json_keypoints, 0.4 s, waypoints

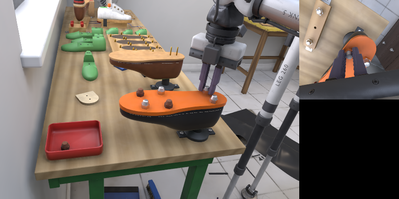R 572 -134 131, -1 0 -100, -38 92 0, 15. Camera 998 188 395, -52 -67 -53, -82 56 10
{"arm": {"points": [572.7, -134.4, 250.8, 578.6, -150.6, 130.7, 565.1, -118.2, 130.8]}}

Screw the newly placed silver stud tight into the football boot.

{"arm": {"points": [573.9, -132.5, 249.7, 566.6, -144.6, 129.8, 580.9, -121.5, 129.6]}}
